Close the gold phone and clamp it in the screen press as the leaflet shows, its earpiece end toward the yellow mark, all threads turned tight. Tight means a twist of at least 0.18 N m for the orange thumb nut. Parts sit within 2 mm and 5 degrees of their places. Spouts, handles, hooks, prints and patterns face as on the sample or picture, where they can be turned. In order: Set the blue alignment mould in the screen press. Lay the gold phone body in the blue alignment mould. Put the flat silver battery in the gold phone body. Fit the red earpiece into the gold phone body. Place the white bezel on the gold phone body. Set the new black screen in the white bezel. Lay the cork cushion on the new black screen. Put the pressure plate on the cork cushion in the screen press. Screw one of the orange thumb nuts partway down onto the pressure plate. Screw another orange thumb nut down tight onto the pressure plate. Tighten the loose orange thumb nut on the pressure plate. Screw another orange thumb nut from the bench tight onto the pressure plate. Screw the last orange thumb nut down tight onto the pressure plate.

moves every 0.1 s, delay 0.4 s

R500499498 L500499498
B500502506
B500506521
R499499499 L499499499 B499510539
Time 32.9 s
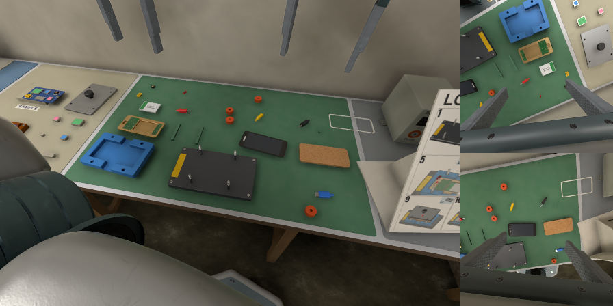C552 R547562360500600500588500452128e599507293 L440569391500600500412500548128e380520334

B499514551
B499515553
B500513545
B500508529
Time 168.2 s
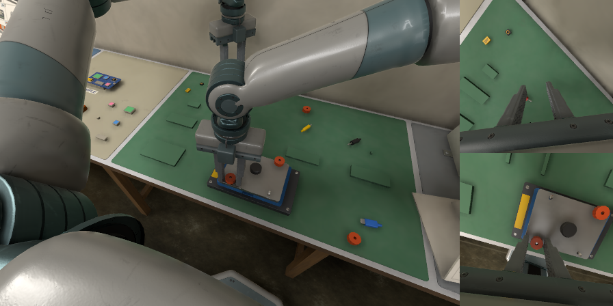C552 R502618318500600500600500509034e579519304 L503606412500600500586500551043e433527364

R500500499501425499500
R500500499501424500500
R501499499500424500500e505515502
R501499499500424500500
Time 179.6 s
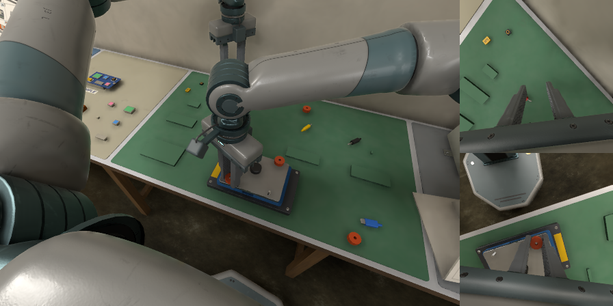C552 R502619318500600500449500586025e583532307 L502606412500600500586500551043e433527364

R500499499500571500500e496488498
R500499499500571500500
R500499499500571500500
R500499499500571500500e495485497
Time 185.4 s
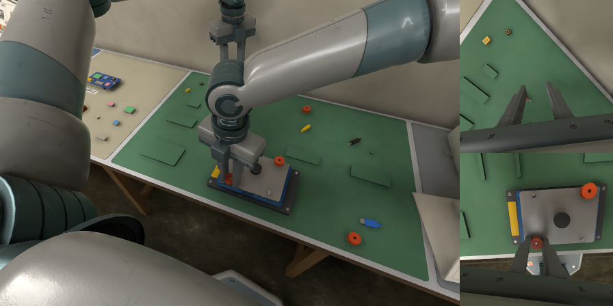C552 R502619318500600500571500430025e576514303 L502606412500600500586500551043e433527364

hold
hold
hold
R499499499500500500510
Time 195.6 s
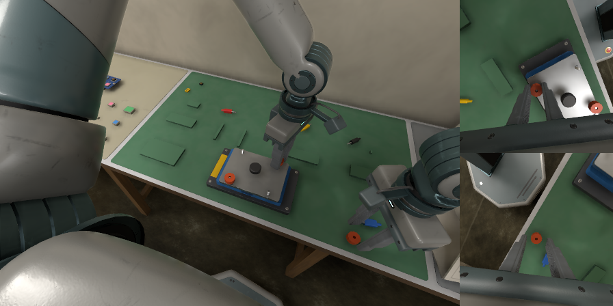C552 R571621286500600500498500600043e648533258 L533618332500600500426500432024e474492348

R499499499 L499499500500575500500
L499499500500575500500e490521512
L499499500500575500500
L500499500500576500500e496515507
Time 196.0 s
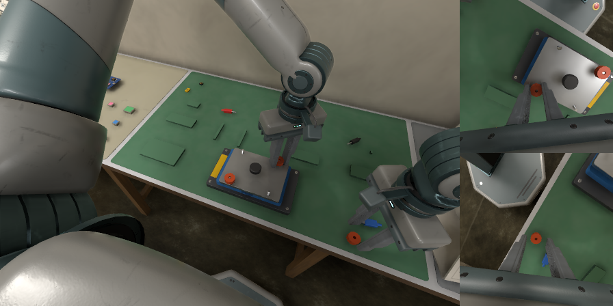C552 R571621285500600500498500600043e648533257 L533618332500600500400500505024e467504356

L500499499500576500500
L500499499500576500500
L500499499500576500500e496514506
L500499499500576500500
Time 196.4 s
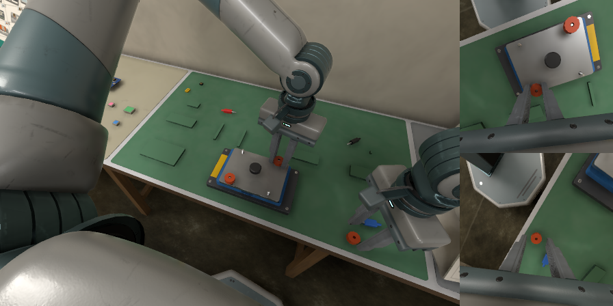C552 R571621286500600500498500600043e648534258 L533618332500600500428500570024e464510360

L500499499500576500500
L500499499500576500500e497513505
L500499499500576500500
L500499499500576500500
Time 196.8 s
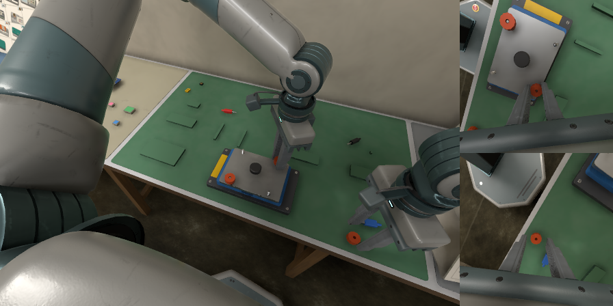C552 R571621286500600500498500600043e648534258 L533618332500600500504500600024e463514362

L500499499500576500500e498511504
L500499499500575500500
L500499499501575500500
L499499499501576500500e498510503
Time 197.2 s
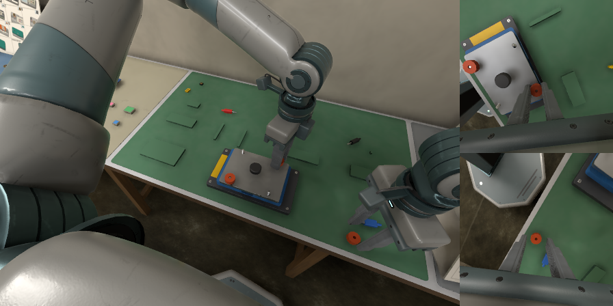C552 R571621286500600500498500600043e648534258 L533619332500600500577500564024e461518363

L499499499501576500500
L499499499501576500500
L499499499501576500500e500509502
L499499499501576500500
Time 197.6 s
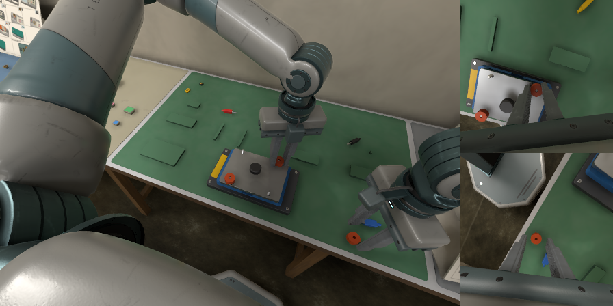C552 R571621286500600500498500600043e648534258 L533619332500600500599500487024e460522364

L499499499501576500500e500507502
L499499499501576500500
L499499499501572500500
L499499499501553500500e500505501
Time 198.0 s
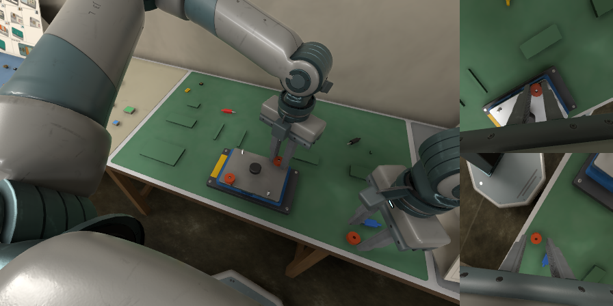C552 R571621286500600500498500600043e648533258 L533619332500600499548499412024e460524365

hold
hold
R499499499
hold
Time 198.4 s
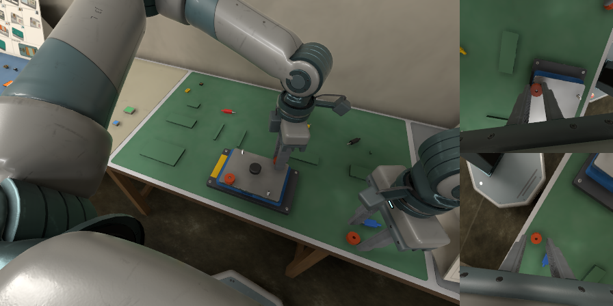C552 R571621286500600500498500600043e648533258 L533619332500600499478499402024e459527366

hold
L499499499501501500510
hold
hold
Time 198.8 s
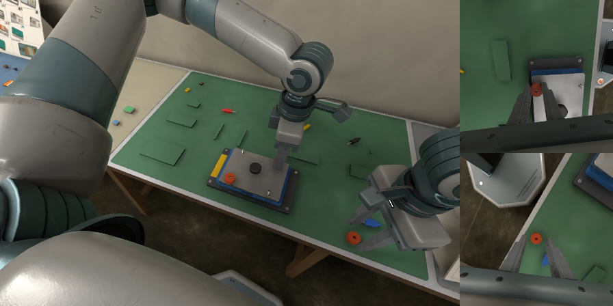C552 R571621286500600500498500600043e648533258 L533618332500600500473499404024e459527366

hold
L500499500500488499500
L499499500500467499500
L499499500500447499500e500496499
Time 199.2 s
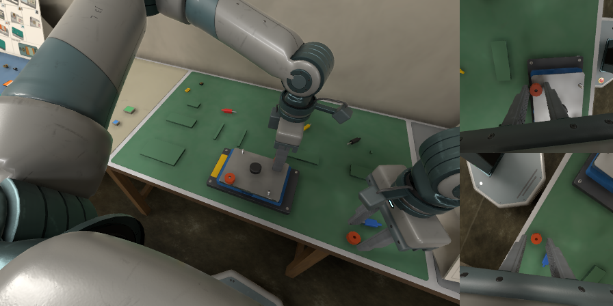C552 R571621286500600500498500600043e648533258 L533618332500600500472500404034e460526366

L499499499500435500500
L500499499500431500500e503492498
L500499499500429500500
L500499499500429500500e502492498
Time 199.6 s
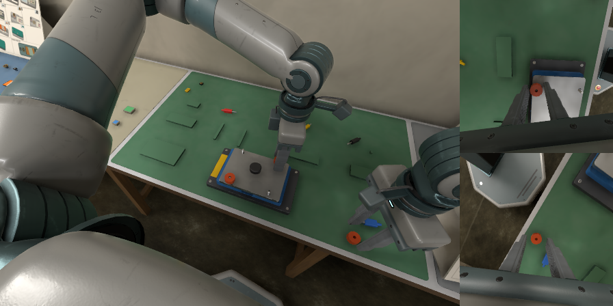C552 R571621286500600500498500600043e648533258 L533618332500600500508500400034e459526366

L499499500500428500500
L499499499500428499500e503492497
L499499499500428499500
L499499499500429500500e503491497
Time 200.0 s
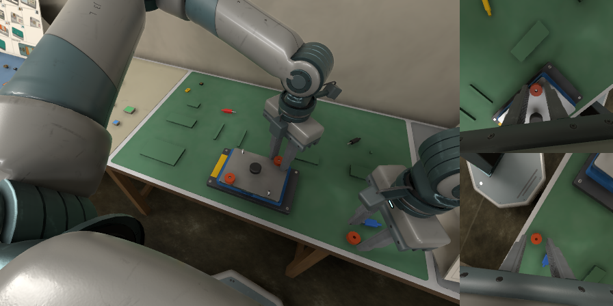C552 R571621286500600500498500600043e648533258 L533618332500600500576500435034e460524365

L500499500500429500500
L500499500500429500500
L499500499500428500500e503491497
L499499499500428500500
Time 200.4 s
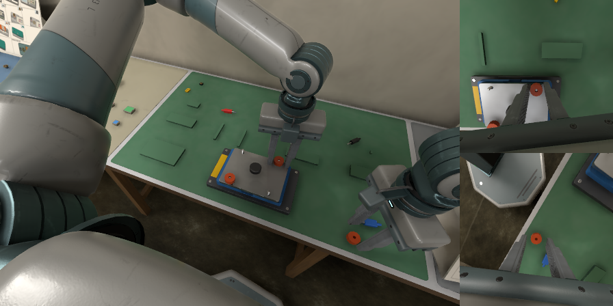C552 R571621286500600500498500600043e648533258 L533618332500600500600500508034e461521364

L499499499500428500500
L500499499500429500500e503490497
L500499499500429500500
L500499499500429500500e504488496
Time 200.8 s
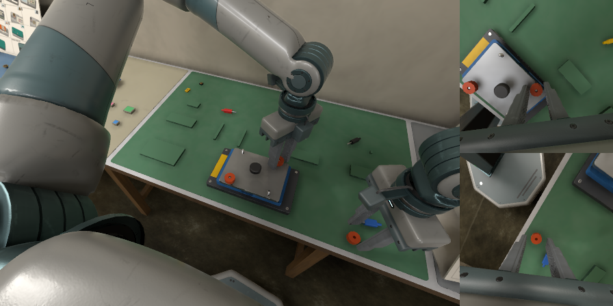C552 R571621286500600500498500600043e648533258 L533618332500600500571500570034e462518363

L499499499500428500500
L499499499500428500500e504488495
L499499499500428499500
L499499500500429499500e505488494
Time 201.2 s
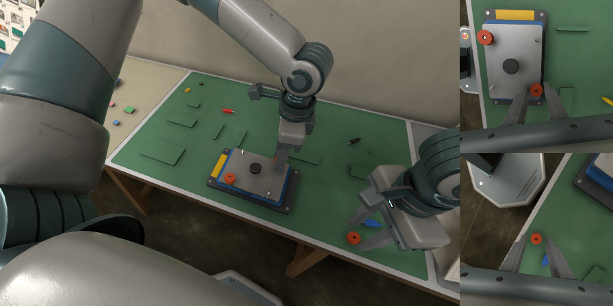C552 R571621286500600500498500600043e648534258 L533618332500600500490500600034e463514362

L499500499500429500500
L499499500500429500500
L500499499500428500500e507487493
L499499499500428500500
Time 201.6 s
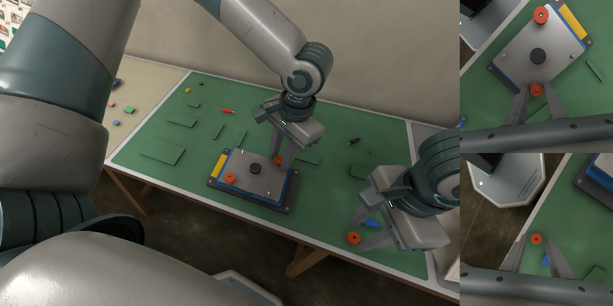C552 R571621286500600500498500600043e648534258 L533619332500600500422500563034e464510360

L500499499500428500500e508485491
L499499499500440499500
L499499500500462499500
L499499500500482500500
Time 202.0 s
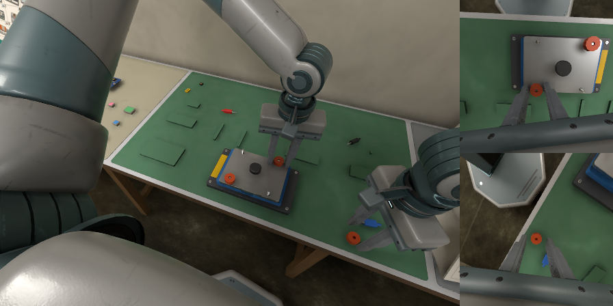C552 R571621286500600500498500600043e648534258 L533618332500600500401500488034e466506358

hold
L500500499500498500480
hold
hold
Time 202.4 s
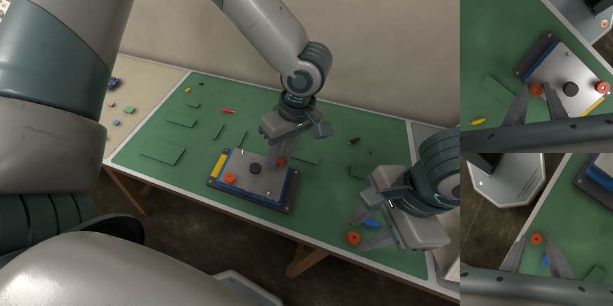C552 R571621286500600500498500600043e648533258 L533618332500600500414500449034e467502356

hold
L499500499500512500500
L499500499500533500500e497508505
L499500499500553500500
L499500499500565500500
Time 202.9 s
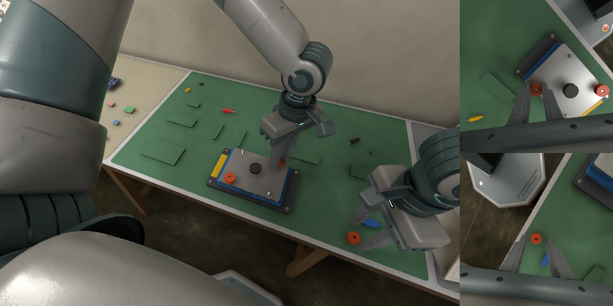C552 R571621286500600500498500600043e648533258 L533618332500600500415500447023e468502356

L499500499500569500500e494517509
L499500499500571500500
L499499499500571500500e494515508
L499499499500571500500
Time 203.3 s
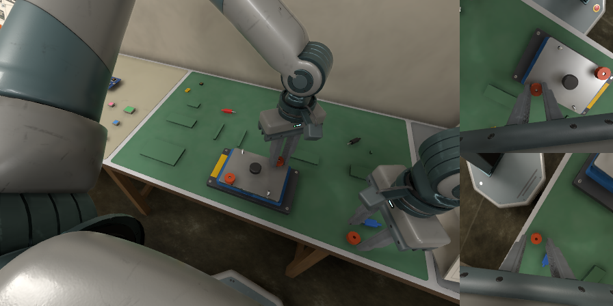C552 R571621286500600500498500600043e648533258 L533618332500600500401500490023e466505357

L499499499500571500500e497514506
L499499499500572500500
L499499499500572500500
L499499499500572500500e497513505
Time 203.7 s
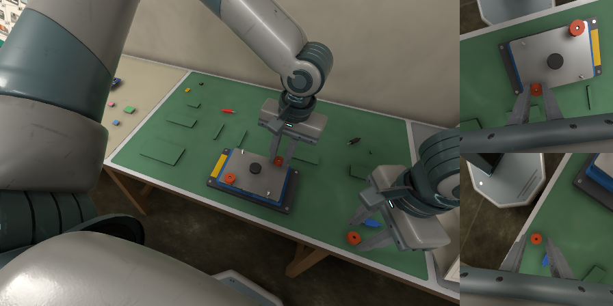C552 R571621286500600500498500600043e648533258 L533618332500600500422500562023e464510360

L499499499500571500500
L499499499500571500500
L499499499500571500500e498512504
L499499499500572500500
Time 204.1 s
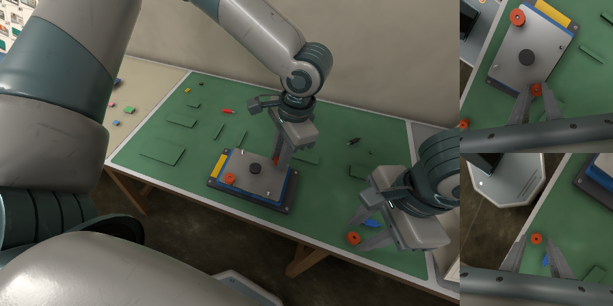C552 R571621286500600500498500600043e648534258 L533618332500600500489500599023e463514362

L499499499500572500500
L499499499500572500500e497511504
L499499499500572500500
L499499499500572500500
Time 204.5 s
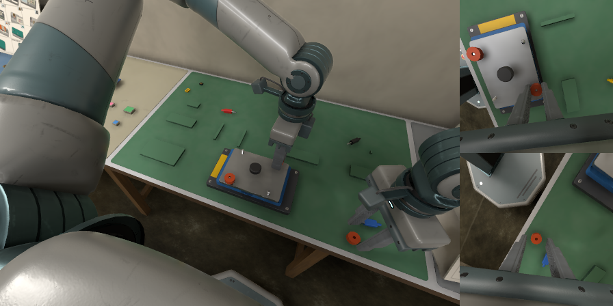C552 R571621286500600500498500600043e648534258 L533619332500600500562500578023e462518363

L499499499500572500500e500509502
L499499499500572500500
L499499499500572500500
L499499499500572500500e500509502
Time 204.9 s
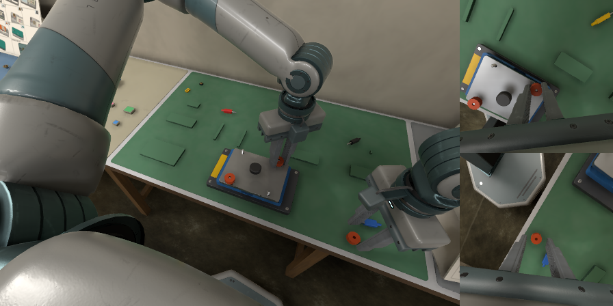C552 R571621286500600500498500600043e648534258 L533619332500600500599500511023e461521364

L499499499500572500500
L500499499501572500500
L500499499500572500500e500508502
L500499499500572500500
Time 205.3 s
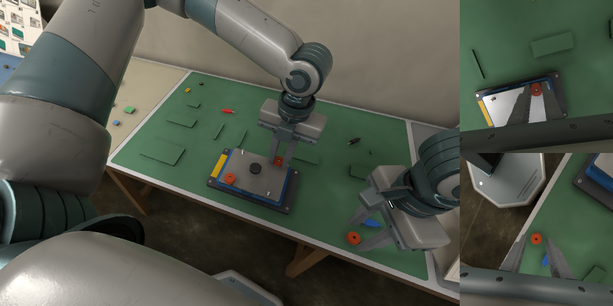C552 R571621286500600500498500600043e648534258 L533619332500600500578500438023e460524365

L500499499500560500500
L500499499500540500500
hold
L499499499
